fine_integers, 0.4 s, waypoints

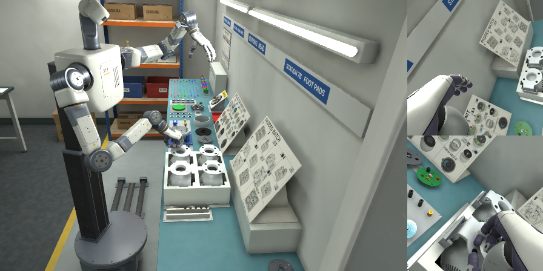R 422 54 163, 3 2 -100, 87 49 3, 4, tips 18 33 107, 18 59 108, 6 44 71, -10 40 63, -22 40 57. L 470 343 572, 0 0 -100, -93 38 0, 96, tips 15 21 118, 21 -114 119, 4 -115 121, -13 -115 117, -28 -113 96. Base. Camera 858 -1173 929, -20 86 -47, 97 24 4
42218,5435,16250,15819,26973,423,387,1771,3259,10702,1838,5916,10784,640,4375,7055,-1004,4049,6272,-2151,3957,5678,47034,34299,57195,17536,-26020,37,9600,1504,2080,11792,2116,-11446,11873,419,-11512,12074,-1267,-11531,11659,-2803,-11276,9620,0,0,0

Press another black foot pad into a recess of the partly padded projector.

42222,5430,16553,15817,26973,425,420,1775,3313,10652,1755,6046,10776,644,4369,7403,-1001,4042,6552,-2144,3957,5866,47035,34293,57194,17535,-26020,36,9600,1508,2089,11790,2132,-11518,11810,425,-11597,11994,-1261,-11459,11701,-2803,-11284,9635,4,-9,1
